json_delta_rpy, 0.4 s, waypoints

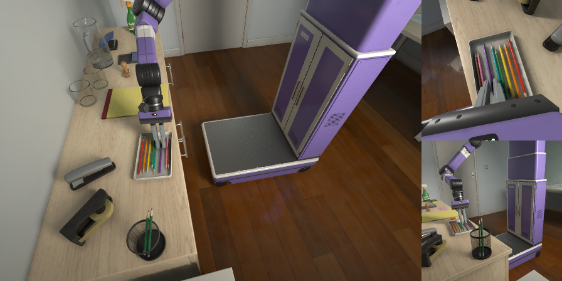R 614 375 19, 4 42 -91, 100 -9 0, 11. Camera 512 894 649, -11 -62 -78, -98 19 -1

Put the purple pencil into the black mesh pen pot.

{"arm": {"position": {"x": 1.2, "y": 0.5, "z": 5.3}, "rotation": {"roll": 0.0, "pitch": -0.3, "yaw": 0.5}, "grip": 0.00}}
